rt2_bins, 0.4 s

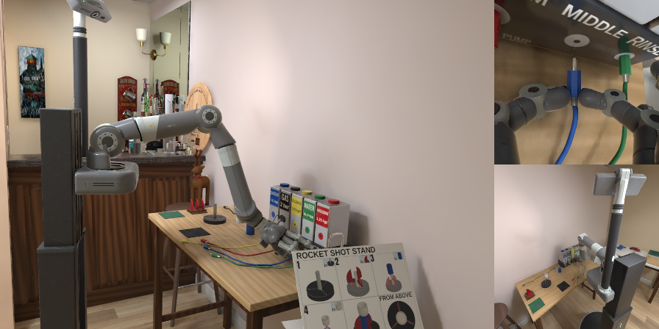R 792 -113 34, 73 -20 -65, 23 -83 51, 8, tips 0 -19 159, 30 91 178, 0 12 160, -30 90 178. Base. Camera 244 -1502 622, 23 96 -15, 97 -22 5

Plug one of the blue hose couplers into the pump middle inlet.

0 128 130 128 128 128 128 255 128 128 128 128 130 127 128 128 128 128 130 128 128 128 128
